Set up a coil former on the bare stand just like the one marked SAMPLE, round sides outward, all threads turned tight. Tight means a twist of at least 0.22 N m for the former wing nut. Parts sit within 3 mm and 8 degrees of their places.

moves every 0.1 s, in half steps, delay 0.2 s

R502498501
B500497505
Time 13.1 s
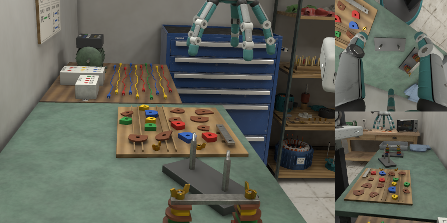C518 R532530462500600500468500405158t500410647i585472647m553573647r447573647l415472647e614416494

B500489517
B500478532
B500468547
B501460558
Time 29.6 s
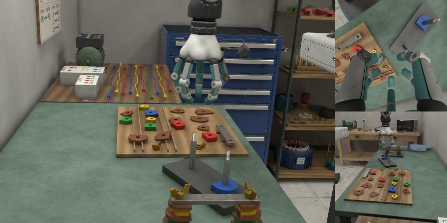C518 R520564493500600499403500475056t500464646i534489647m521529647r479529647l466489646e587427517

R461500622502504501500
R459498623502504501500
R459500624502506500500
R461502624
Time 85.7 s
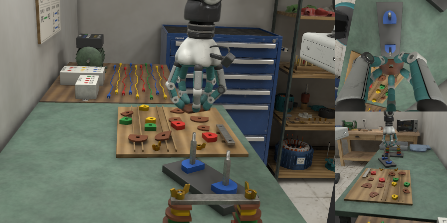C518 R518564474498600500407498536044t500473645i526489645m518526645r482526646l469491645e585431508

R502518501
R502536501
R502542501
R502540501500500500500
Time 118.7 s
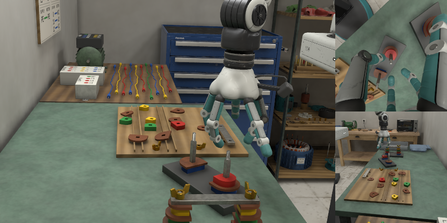C518 R536575448499600498400499491056t500464647i612464630m521529647r479529647l387463629e587435494

Rt500471495r481526495
Rt500486495m509513495
Rt500494498i497501501
hold
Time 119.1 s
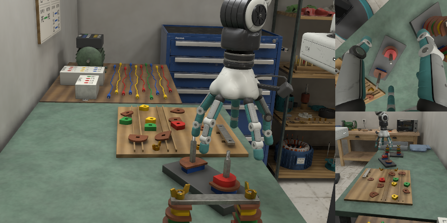C518 R536575448499600498400499491153t500416649i589471646m549568649r450568649l411471645e587435494

Rl501501500
R501496504t500503500i498501500m499498500r501499500l503501500
R501484512500502500500t500507500i495502500m497495500r503496500l505502500
R498470525t500510500i492503500m495493500r505493500l508503500
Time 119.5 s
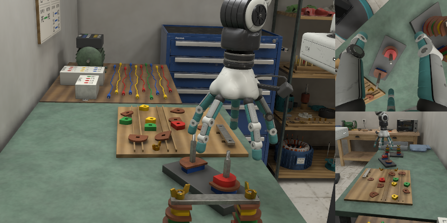C518 R536575448499600498400499491158t500410647i586472647m553573646r447573647l414472647e587435494

R490462556500504500500t500510500i491503500m494492500r506492500l509503500
R483460586500508500500t500509500i491503500m494492500r506492500l510503500
R478468608500510500500t500506500i490503500m494492500r506492500l510503500
R476478618502510500500t500505500i490503500m494492500r506492500l510503500
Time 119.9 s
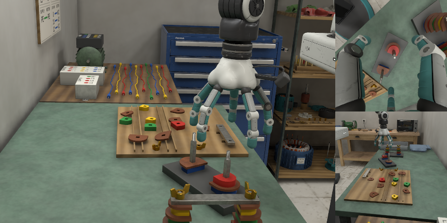C518 R534570454499600498400499493145t500420647i577475647m547565647r452565647l423475647e589432499

R477486622502510500500t500505500i490503500m494491500r506492500l510503500
R477492622502512500500t500506500i490503500m493491500r506492500l510503500
R476496625502514500500t500507500i490503500m493491500r506492500l510503500
R476498625502514501500t500508500i490503500m493491500r506492500l510504500
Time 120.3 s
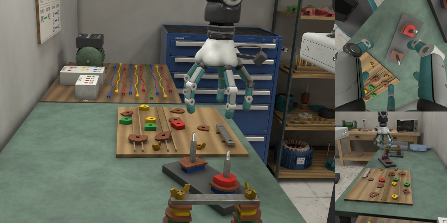C518 R529564479499600498400499500123t500428647i565479647m540555647r460556647l435479647e591426512

R476500625502514501500t500508500i490504500m493491500r506491500l511504500
R475502623504514499500t500508500i489504500m493490500r506491500l511504500
R473508623504514499500t500508500i489504500m493490500r507491500l511503500
R473518623502514500500t500508500i489503500m494491500r507491500l511503500
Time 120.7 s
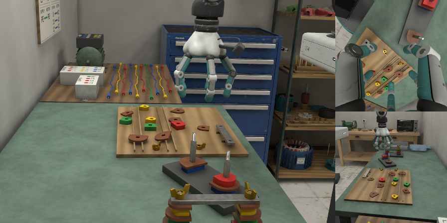C518 R523564506499600498401499510099t500438647i553483647m532544647r467546647l447483647e590425522

R477532620502512500500t500509499i494502499m497496499r504495499l505502499
R477546614502512501500t500510499i495502499m498497499r504495499l505502499
R480564601502512501500t500511500m499499500
R483578586502510500500t500503500i494502499m497495499r504495499l506502499
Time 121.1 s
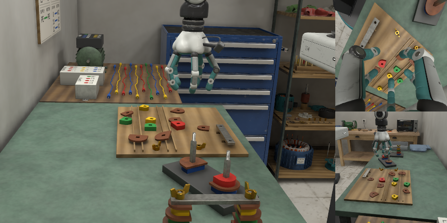C518 R517568533500600499402500520076t500448647i541487647m525534647r474536647l459487647e583428532

R488580562502506500500t500511497i481506494m488484494r512483494l519506494
R493574539502504501500t500502500i500500501m500500501r500500501l499500500
R498552517502504501500t500505500i498500500m499498500r501498500l502500500
R499528504t500498502i509497503m506508503r494508503l490497503
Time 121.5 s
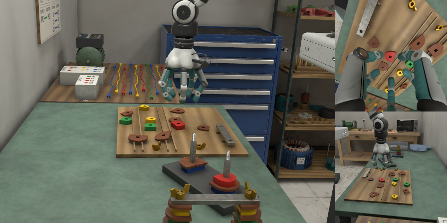C518 R513584551501600499404501527058t500458646i533490645m520528645r480528645l467490645e571438541

R502512500i506498501r496505501
hold
hold
hold
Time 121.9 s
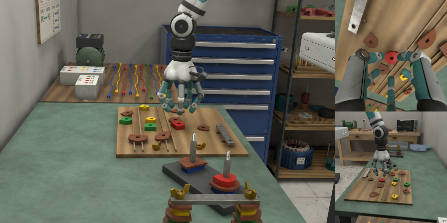C518 R513592553500600500404500529061t500460647i536488646m522530646r478531647l464488646e566443543

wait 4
R500498500
hold
hold
hold
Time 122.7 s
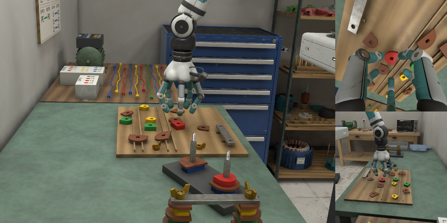C518 R513592553500600500404500529064t500460647i538488647m523532647r476533647l462488646e566443543

R504516499
R504532499
R502538500
R500534502
R502528501
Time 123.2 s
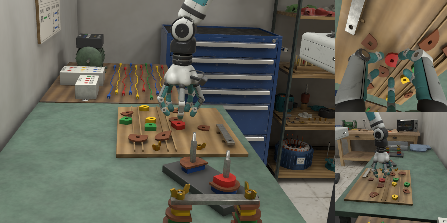C518 R513596553500600500404500529064t500460647i538488647m523532647r476533647l462488646e564445543

R502522501
R502514500
R502510500
hold
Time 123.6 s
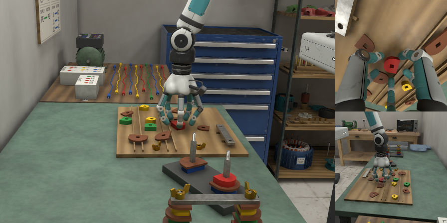C518 R513602553500600500404500529064t500460647i538488647m523532647r476533647l462488646e560450544

hold
Rt500503500i499500500r501498500l502500500
Rt500506500i495501500r503496500l505501500
Rt500506500r503496500
Rt500506500i495502500r503496500l505501500
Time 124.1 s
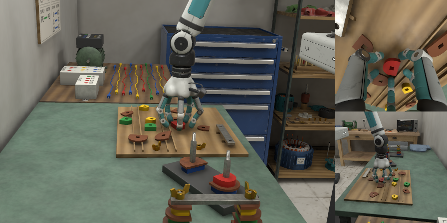C518 R513604553500600500404500529064t500460647i538488647m523532647r476532647l462488646e559451544

Rt500506500i495502500r503496500l504502500
Rt500506500i496502500r503496500l504502500
Rt500506500i495502500r503496500l504502500
Rt500506500i495502500r503496500l505501500
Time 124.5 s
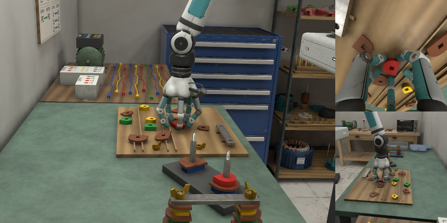C518 R513604553500600500404500529054t500468647i532489647m523532647r480528647l468489647e559451544

Rt500506500i495501500r503496500l505501500
Rt500501499i499500500r500500499l505501500
Ri500500499l505502500
Rt500504499i497501499m499499500r502496499l501501500
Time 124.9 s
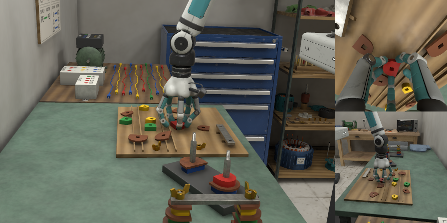C518 R513604553500600500404500529048t500474648i528491647m523532647r482525648l473491647e559451544

Rt500508498i491503497m495494498r506491497l506502497
Rt500512496i485505494m492489496r509487494l511503494
Rt500512494i483505492m491487494r511484491l514504492
Rm493490496r512483491l511504494
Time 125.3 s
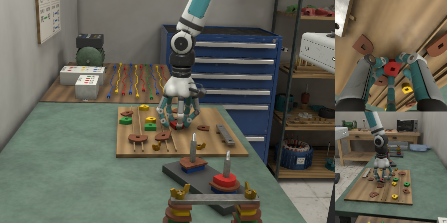C518 R513604553500600500404500529046t500477647i528491647m523531647r482525647l476492647e559451544

Rl509503495
R504494501t500508496r511485492l509503496
R504486501
R504478501
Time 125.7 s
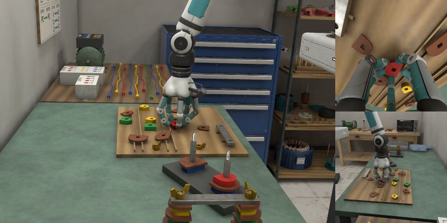C518 R512604553500600500404500529041t500480645i526492646m520529645r482525647l479493644e559451544

R502472501
R502470501
R502468501i484506492m497496498r510483491l508503496
R500470500
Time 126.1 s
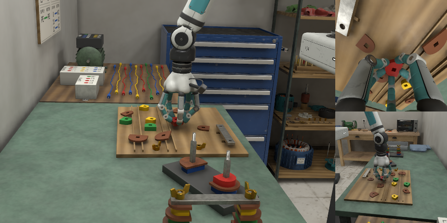C518 R513600553500600500404500529037t500480645i526492646m517524644r483525647l479494644e562448544

R500472500
R502482500
hold
hold
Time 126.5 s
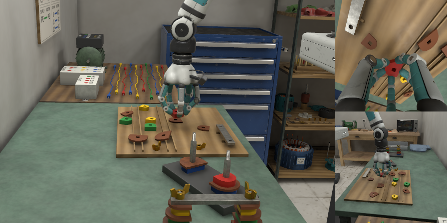C518 R513593553500600500404500529037t500480645i526492646m517524644r482525647l479494645e565444543

R502510501m497496498l507502497
R502520501
R500526502
R500528502
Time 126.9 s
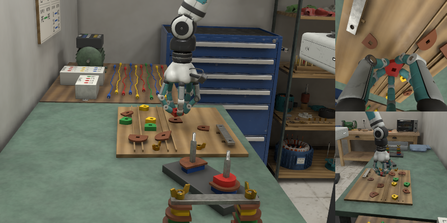C518 R513594553500600500404500529037t500480645i526492646m517524644r482525647l479494645e565444543

R502528500
R502522500
R502512500
R502502501
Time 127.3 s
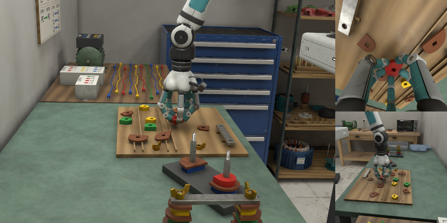C518 R513600553500600500404500529037t500480646i526492646m516524644r482525647l479493645e561448544

hold
hold
Rt500506497i488504494m497497498r509487493l505502498
Rt500502499i496501498m499499499r503495498l502501499
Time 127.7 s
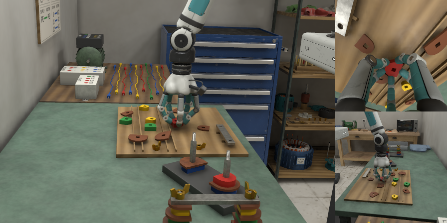C518 R513602553500600500404500529037t500480646i526492646m516524644r482525647l479493645e561449544

Rt500499500i501500500m501500500r500501500l499500500
Rm501501500
Rt500499500r499500500
Ri501500500m501501500r499500500l499500500
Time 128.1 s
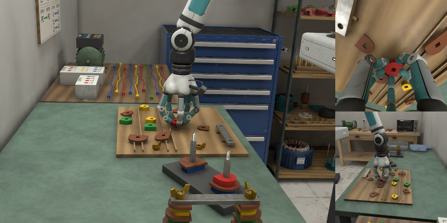C518 R513602553500600500404500529040t500478646i527492646m517525644r481526647l478493645e561449544

Rt500497500i503499500m502502501r498502500l497499500
Rt500491500i507497500m505506501r497505499l492497500
Rt500486500i509497500m508510502r495507499l489496501
Rt500487500i508497500m508511502r495506499l488496501
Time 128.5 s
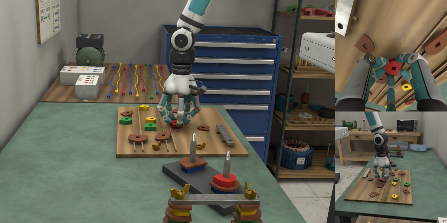C518 R513602553500600500404500529044t500476646i529491646m518527644r480527647l476493645e561449544

Rt500491500r497503500l492497501
Rt500496501i502499500m503503501r500501500
Rr501499500
R502490500m500499500
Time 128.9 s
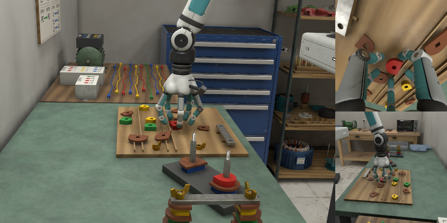C518 R513602553500600500404500529068t500461646i538488646m527537646r475533646l464488646e561449544

R502478500m499498500
R502466501m498498500l499500500
R502460501m498497500
R500460502m498497500
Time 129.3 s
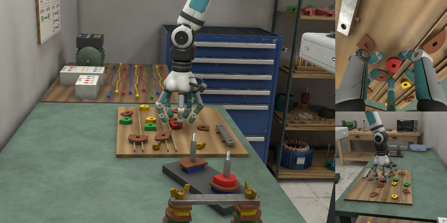C518 R513599553500600500404500529067t500461647i538488646m527537646r476533646l463488646e562448544

R500464500
R500476500m498498500
hold
Rm499499500
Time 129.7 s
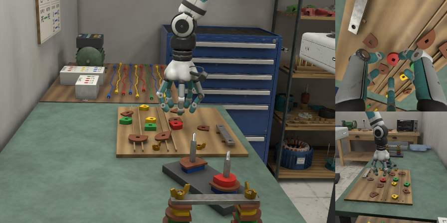C518 R513591553500600500404500529065t500461647i538488646m525534646r476533646l462488646e566442543

hold
R502500501500502500500t500503499i499500500m500499500r501499500l501500500
R500510500500508500500t500504499i496501500m498496500r503497500l504501500
R495522497500514500500t500503500r503497500
R493528497500516500500t500501500m499498500r501498500l502501500
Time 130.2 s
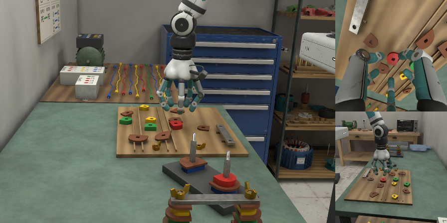C518 R513591553500600500404500530063t500461647i538488646m523532646r476532646l462488646e567442543

R495528497500516500500t500505499i493502498m496494498r504494498l507502498
R498530499t500500501i500500501m499500500r499500500l500500501
R500532500t500503499i495502499m497496499r503496499l505501499
R502528500t500498501i502499501m501502501r499501501l498499501
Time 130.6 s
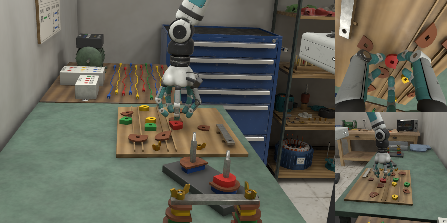C518 R511596552500600500408500540055t500465646i533489646m521528646r479529646l467489646e563446543

R502522500t500499500
R502516501
R502508501i501500500
R502502501
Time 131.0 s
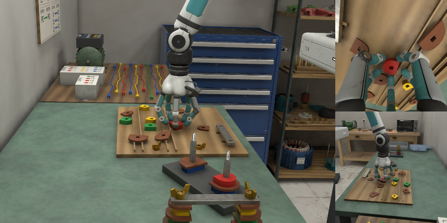C518 R511603552500600500409500541053t500465647i532489646m520528646r480528646l468489646e559451543

R502500500
Rt500502500i499501500m499499500r501499500l501501500
Rt500505500i496501500m497496500r503497500l505502500
hold
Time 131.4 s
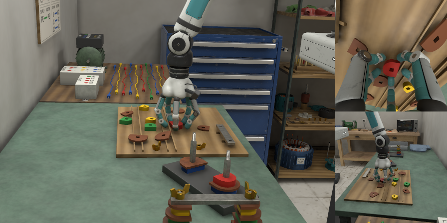C518 R511604552500600500409500541054t500465646i533489646m521529646r479528646l467489647e559452544

Rt500505500i495501500m497496500r502496500l505501500
Rt500505500i496502500m500501500r502496500l505501500
Rt500505500i495502500r503496500l505501500
Rt500505500i501500500r500501500l502501500
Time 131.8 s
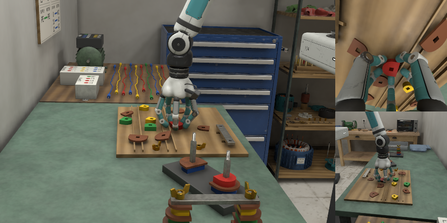C518 R511604552500600500409500541045t500471646i529490647m519526647r482525647l472491647e559452544

Rt500503499i494502498m495493498r504495498l505502498
Rt500506497i488504495m492489496r507490495l510503495
Rt500506496i488504494r508488494l510503495
Ri489504495m494491496
